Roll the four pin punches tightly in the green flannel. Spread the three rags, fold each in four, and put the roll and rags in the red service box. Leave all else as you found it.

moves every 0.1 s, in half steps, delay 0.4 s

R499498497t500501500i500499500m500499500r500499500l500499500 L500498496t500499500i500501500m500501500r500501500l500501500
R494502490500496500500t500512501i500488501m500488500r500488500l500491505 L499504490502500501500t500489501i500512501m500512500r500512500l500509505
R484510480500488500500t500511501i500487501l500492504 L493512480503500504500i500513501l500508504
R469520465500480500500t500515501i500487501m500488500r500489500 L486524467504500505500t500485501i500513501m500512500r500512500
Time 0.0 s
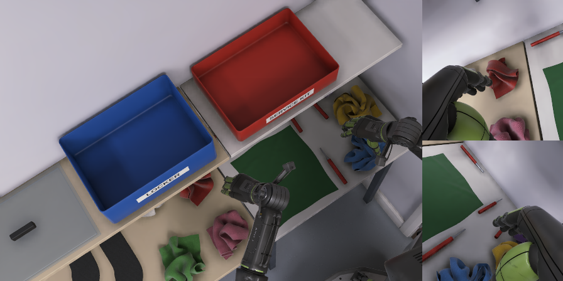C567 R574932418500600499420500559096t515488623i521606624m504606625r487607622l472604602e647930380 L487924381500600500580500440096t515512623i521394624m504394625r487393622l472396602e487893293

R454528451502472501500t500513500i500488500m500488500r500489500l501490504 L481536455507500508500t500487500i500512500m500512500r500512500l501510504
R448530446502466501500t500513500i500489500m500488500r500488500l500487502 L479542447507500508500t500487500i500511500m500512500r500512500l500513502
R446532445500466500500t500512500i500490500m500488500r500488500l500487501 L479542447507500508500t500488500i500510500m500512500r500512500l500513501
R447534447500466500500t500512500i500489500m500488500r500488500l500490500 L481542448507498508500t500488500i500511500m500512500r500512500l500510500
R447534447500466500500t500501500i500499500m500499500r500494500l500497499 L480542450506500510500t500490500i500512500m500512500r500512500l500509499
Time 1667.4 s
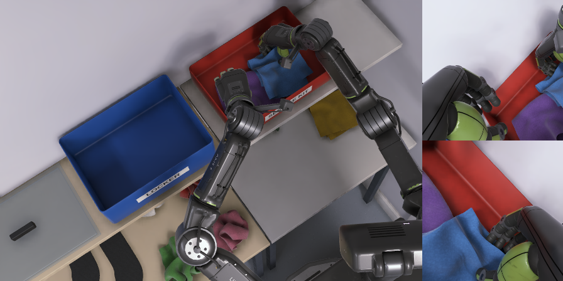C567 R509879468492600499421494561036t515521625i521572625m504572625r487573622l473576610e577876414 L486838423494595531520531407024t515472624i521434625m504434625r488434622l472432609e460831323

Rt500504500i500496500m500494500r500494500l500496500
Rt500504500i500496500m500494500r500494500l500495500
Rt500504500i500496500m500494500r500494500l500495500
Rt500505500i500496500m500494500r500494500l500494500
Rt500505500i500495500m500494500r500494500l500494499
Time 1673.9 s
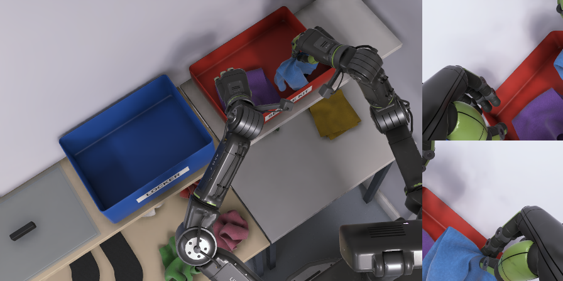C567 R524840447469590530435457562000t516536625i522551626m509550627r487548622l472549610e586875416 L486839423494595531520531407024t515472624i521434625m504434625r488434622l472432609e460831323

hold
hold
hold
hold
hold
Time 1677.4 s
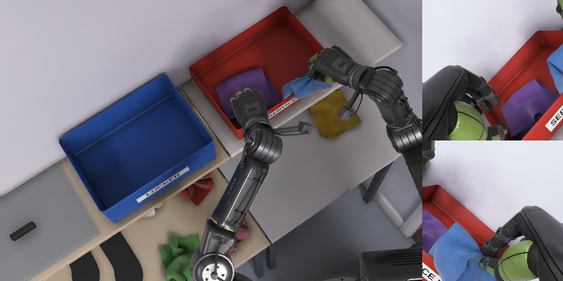C567 R533840432469590530434457562000t516536625i522551626m509550627r487548622l472549610e595875402 L496838408494595531520531407023t515472624i521434625m504434625r488434622l472432609e469831309

R505502487504502505500 L499502481506498501500
R509506475509504508500 L495506463513494505500
R512510466512508511500 L487510445521490507500
R513514457515510513500 L484514434526488507500
R514518455515510513500 L484520431526488507500
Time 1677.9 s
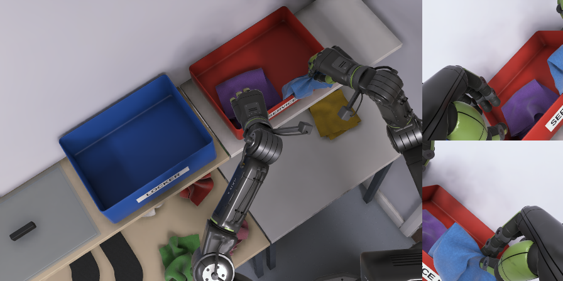C567 R533840432469590530434457562000t516536625i522551626m509550627r487548622l472549610e595875402 L496838408494595530520531407023t515472624i521434625m504434625r488434622l472432609e469831309

R515522458514508512500 L486524435524488506500
R511530465510508510500 L486534444518488505500
R506540469505508507500 L483546452511490504500e473526462
R502548476503506504500 L480558459505490503500e477526467
R498554478500504500500 L478562465500492500500e481528473
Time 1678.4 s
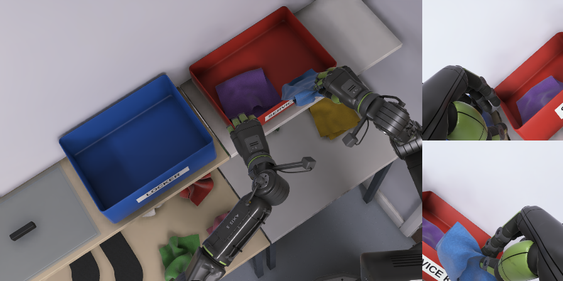C567 R537844423461581544446441560000t516536625i522551626m509551627r487548622l472549610e599885401 L492843393483585549526552419023t515472624i521434625m504434625r488434622l472432609e458834295

R498556478499504497500 L480564466498492499500e480534478
R498556478499506497500 L480566466500492500500e482534479
R498558478497506498500 L479568468498494499500
R498560478497504498500 L480568470496494500500
R498564478494504494500 L481568473494494499500
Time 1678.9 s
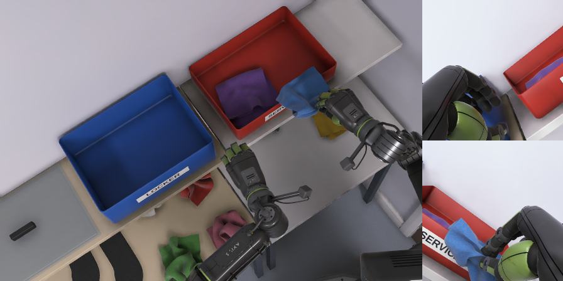C567 R537857416460577550452436560000t516536625i522551626m509551628r487548622l472549610e602898398 L486857382477581554532559426023t515472624i521434625m504434625r488434622l472432609e451842284

R498566478492502493500 L483568477493496496500
R497568477490502494500 L484570480491496495500e491528483
R497570477489502491500 L484572480489496496500e493524484
R497570477487502490500 L486572481489498496500e493528484
R497570477489502491500 L483570481490498494500
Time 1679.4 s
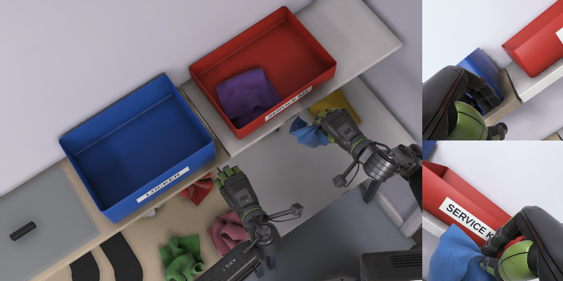C567 R537872410464580549453439564000t516536625i522551626m509551628r487548622l472549610e606909393 L481875374475582551537557426023t515472624i521434625m504434625r488434622l472432609e447852278

R497572477489502491500 L483570481490496494500
R498568478488502493500 L485568482490496494500
R498554483490502494500 L490554485491498495500
R500538488493502496500 L492538489495498497500
R501520494 L497520494
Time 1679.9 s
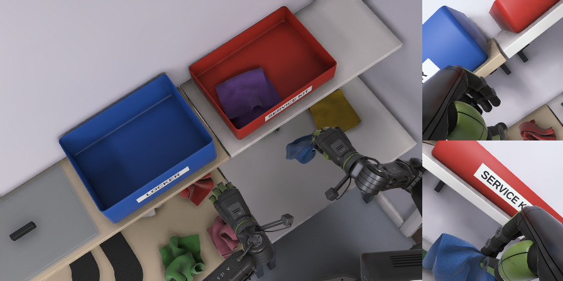C567 R536895404472587540450451571000t516536625i522551626m509551627r487548622l472549610e609920386 L475897368478588541542547422023t515472624i521434625m504434625r488434622l472432609e444860273

hold
hold
L503496499
hold
hold
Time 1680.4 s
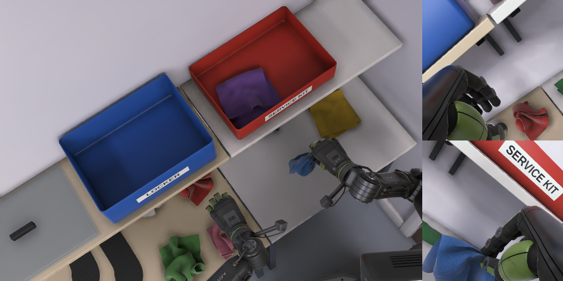C567 R535906400476591535449458575000t516536625i521551626m509551627r487548622l472549610e612926381 L473909365480591536545541421023t515472624i521434625m504434625r488434622l472432609e443866270

L504496500
R504498500 L505496503
Le502490508
L503498499
hold
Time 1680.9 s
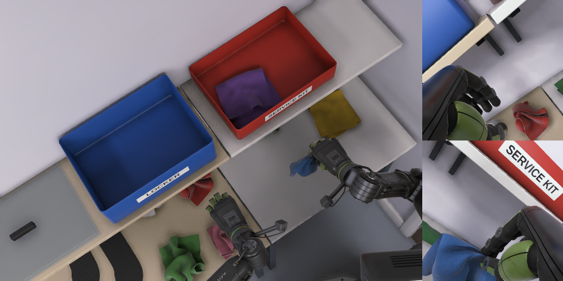C567 R535906400476591535449458575000t516536625i521551626m509551627r487548622l472549610e612926381 L473909365480591536545541421023t515472624i521434625m504434625r488434622l472432609e444866270

hold
hold
hold
R502508492498500499500 L501510498496500500500
R505522482496500495500 L497524496494502499500
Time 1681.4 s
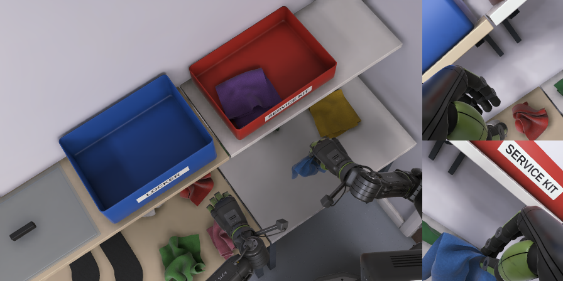C567 R536906400476591535449458575000t516536625i521551626m509551627r487548622l472549610e612926381 L473909366480591536545541421023t515472624i521434625m504434625r488434622l472432609e444865271

R507536474494500494500 L497540494493502496500
R507546467491502495500e512518482 L495552493491502495500
R507550463490502494500 L495556493491502495500
R507550463491502492500 L492554493491502495500
R507552463491502492500 L492556493490502494500
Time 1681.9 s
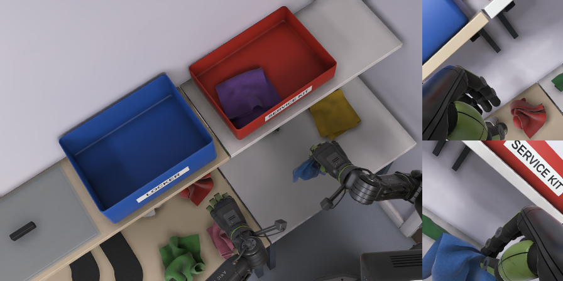C567 R536910398478592533448461576000t516536625i521551626m509551627r487548622l472549610e612927380 L473913365481592533545538419023t515472624i521434625m504434625r488434622l472432609e444866271

R509552464490502494500 L495556493490502494500
R509552464490500494500 L495554493490502497500e502514505
R508548465490500494500 L495552493490502497500e502512508
R508540473491502495500 L496542495493502496500e502510505
R506530478496502495500 L499530497495502497500
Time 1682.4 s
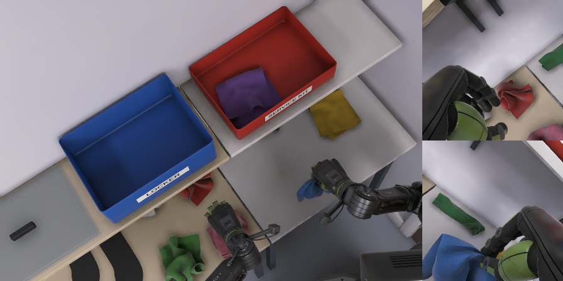C567 R538923389484595526448470580000t516536625i521551626m509550627r487548622l472549610e615933373 L471927363486596526545529416023t515472624i521434625m504434625r488434622l472432609e443872270

L499514497
R502502497498500499500
hold
hold
hold
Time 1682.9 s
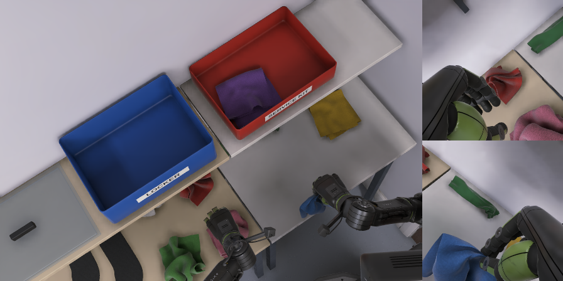C567 R540936380489598518447479582000t516536625i521551626m509550627r487548622l472549610e618938367 L469941362490598518544520413023t515472624i521434625m504434625r488434622l472432609e444875270

hold
R499508502
R495522504
R490538506
R487548507499500502500e519502490
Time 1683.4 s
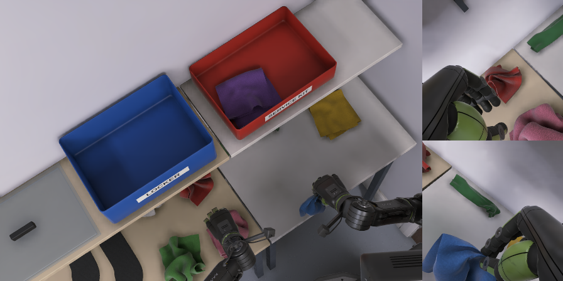C567 R540936380490598517447480582000t516536625i521551626m509550627r487548622l472549610e618938366 L469941362490598518544520413023t515472624i521434625m504434625r488434622l472432609e444875270

R485550510497500501500e517500491
R484548516e508500493
R481546522498500499500
R480544523
R478542527497500501500
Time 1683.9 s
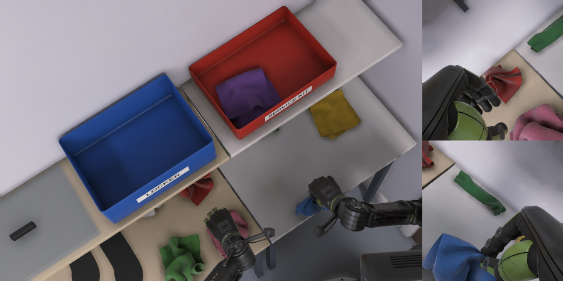C567 R537945381489598517447480583000t516536625i521551626m509550627r487548622l472549610e622939364 L469941362490598518544520413023t515472624i521434625m504434625r488434622l472432609e444875270

R479540529
R478538531498500499500
R480538532497500498500
R479536534497500498500
R479534534497500498500
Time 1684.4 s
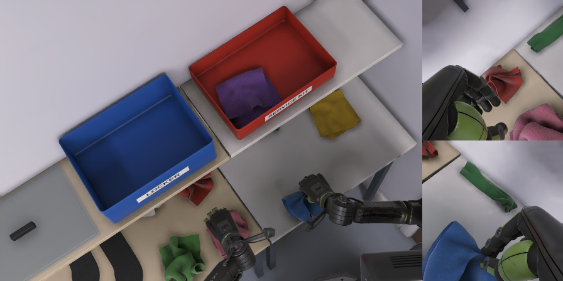C567 R531959388490598514447483583000t516536625i521551626m509550627r487548622l472549610e622939363 L469941362490598518544520413023t515472624i521434625m504434625r488434622l472432609e444875270

R478534536497500498500
R479532537497500498500 L503498499
R483524530498500499500e481492514
R489518519498500499500
R496508511
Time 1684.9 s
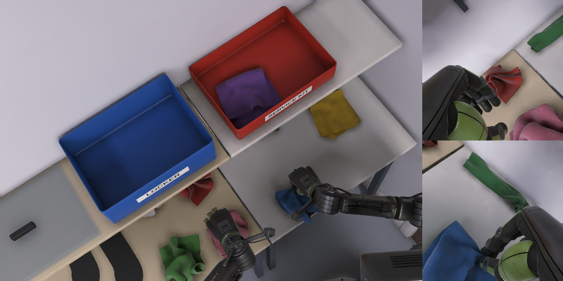C567 R525968396492599512447486583000t516536625i521551626m509550627r487548622l472549610e617939365 L469941362490598518544520413023t515472624i521434625m504434625r488434622l472432609e444875270

hold
hold
hold
Rm496488493
Rt502523490i499494497m496496496r499506501l499506501
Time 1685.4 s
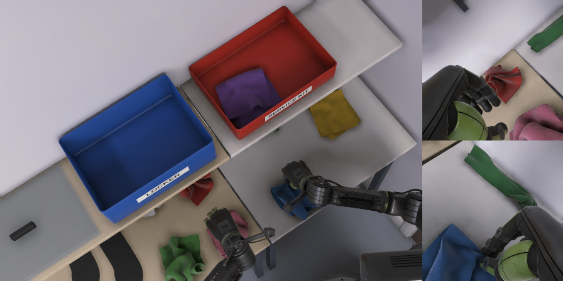C567 R520975403494599509446489584000t516536625i521551626m509550627r487548622l472549610e613937367 L469941362490598518544520413023t515472624i521434625m504434625r488434622l472432609e444875270

R502500501t500500498i500511500m498512500r499516501l498516501
R501500503t500484499i499520500m501520499r500525500l499524500
R500498504t500478500i499522499m501524500l501522499
R500498504t500481501m500516498r501509499
R499498502498502499500t500492501m500507499r501506499l501506499
R499498502i500502500
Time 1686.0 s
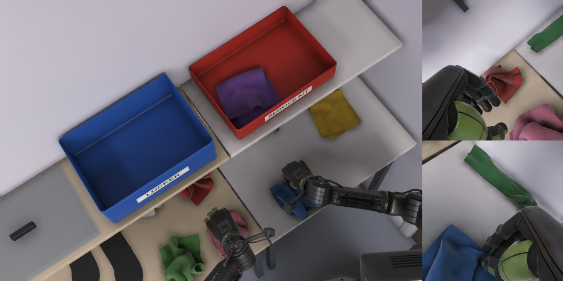C567 R520975403494599509446489584003t515539623i521556626m504556627r486557623l471559611e613937367 L469941362490598518544520413023t515472624i521434625m504434625r488434622l472432609e444875270

R501498503
R501498503t500501500
R501498503
hold
hold
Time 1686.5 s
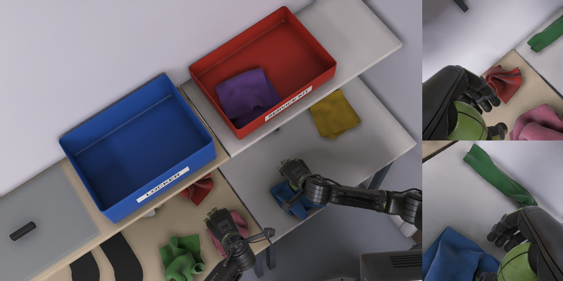C567 R520975404495599509447490584043t515518625i521576625m504576625r488574622l472577609e611937367 L469941362490598518544520413023t515472624i521434625m504434625r488434622l472432609e444875270

hold
R501486503
R501470507
R507456513
R516452516
R528454520498498499500
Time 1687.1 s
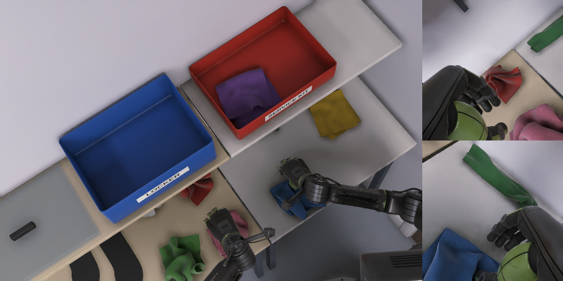C567 R519975405495599509447490584042t515518625i521576625m504575625r488576622l472577609e611937368 L469941362490598518544520413023t515472624i521434625m504434625r488434622l472432609e444875270

R538462521
R550472521
R557476521497500501500e549484516
R560480520497500498500e550480517
R559480522
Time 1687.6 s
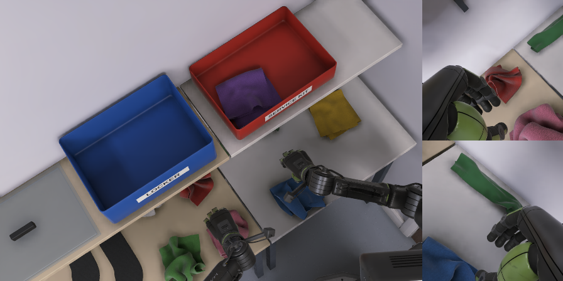C567 R522965409495600508447490584042t515518625i521576625m504575625r488576622l472577609e613934372 L469941362490598518544520413023t515472624i521434625m504434625r488434622l472432609e444875270

R548484517498500499500
R534486512
R518492505
hold
R501498498
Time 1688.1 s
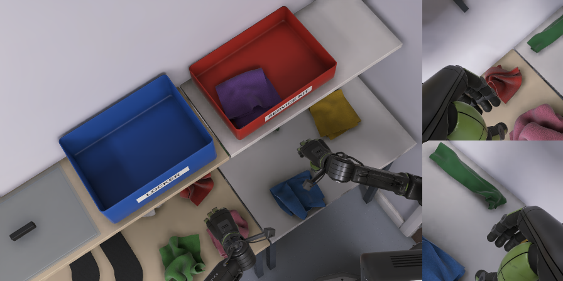C567 R537959415496600506446492584042t515518625i521576625m504575625r488576622l472577609e626930375 L469941362490598518544520413023t515472624i521434625m504434625r488434622l472432609e444875270

hold
hold
Re486518483
Re473538462
Re466544451
Re462540449
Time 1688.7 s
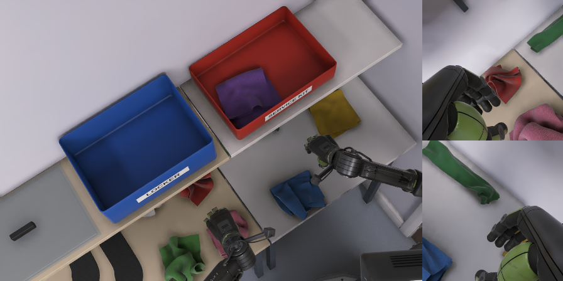C567 R541957417496600506446493584042t515518625i521576625m504575625r488576622l472577609e629928376 L469941362490598518544520413023t515472624i521434625m504434625r488434622l472432609e444875270

Re459536450
R503500499e457532451
Re468520466
hold
R503498499500500500500
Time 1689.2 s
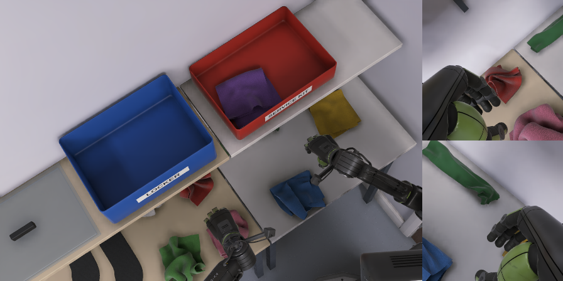C567 R541957417496600506446493584042t515518625i521576625m504575625r488576622l472577609e623937366 L469941362490598518544520413023t515472624i521434625m504434625r488434622l472432609e444875270

hold
hold
R514496508
R531494518
R549494527
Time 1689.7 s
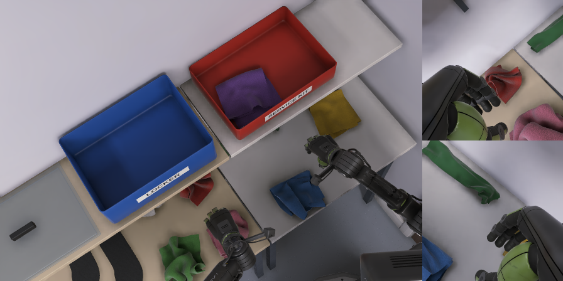C567 R541957417496600506446493584042t515518625i521576625m504575625r488576622l472577609e617942359 L469941362490598518544520413023t515472624i521434625m504434625r488434622l472432609e444875270

R561494534
R566494537
R564494538
R551494531501502498500
R537496521
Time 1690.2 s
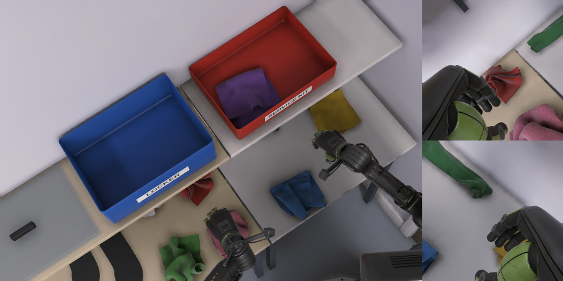C567 R549957422496600506446493584042t515518625i521576625m504575625r488576622l472577609e622941360 L469941362490598518544520413023t515472624i521434625m504434625r488434622l472432609e444875270

R520496509500500500500
hold
hold
hold
hold
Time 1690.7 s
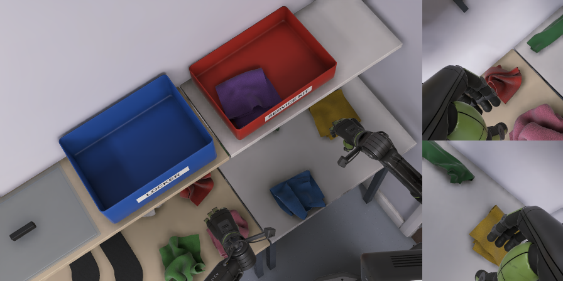C567 R562956430497600506447493584042t515518625i521576625m504575625r488576622l472577609e632938363 L469941362490598518544520413023t515472624i521434625m504434625r488434622l472432609e444875270

hold
R499500497
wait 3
Le501510498
Le501528489
Le504544484
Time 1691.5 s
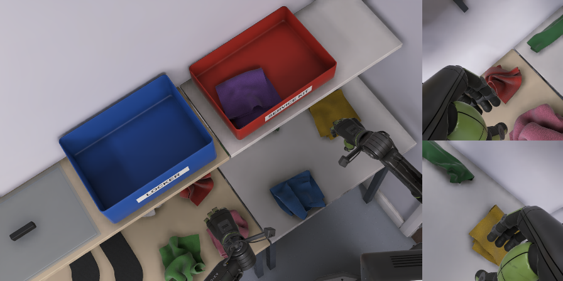C567 R562956430496600506447493584042t515518625i521576625m504575625r488576622l472577609e632938363 L469941362490598518544520413023t515472624i521434625m504434625r488434622l472432609e444875270

R500496500 Le506546485
Le508544486
Le508542486
Le510544487
Le513548489
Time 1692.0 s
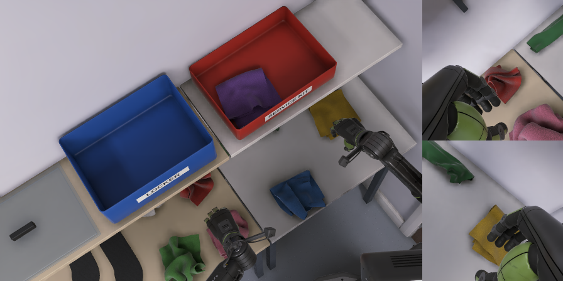C567 R562956430496600506447493584042t515518625i521576625m504575625r488576622l472577609e632937363 L470941362490598518544520413023t515472624i521434625m504434625r488434622l472432609e444881268

L502498497500500500500e515546490
Le517546491
Le518548492
L501500498500500500500e522548494
Le524548495
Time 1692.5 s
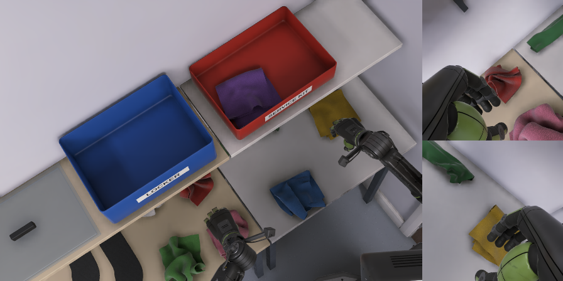C567 R562956430496600506447493584042t515518625i521576625m504575625r488576622l472577609e632938363 L469941362490598518544520413023t515472624i521434625m504434625r488434622l472432609e447893264

Le518536496
hold
hold
L512502502498506499500t500504500i500496500m500496500r500496500l500495500
L525506505498514499500t500512500i500488500m500488500r500488500l500488500
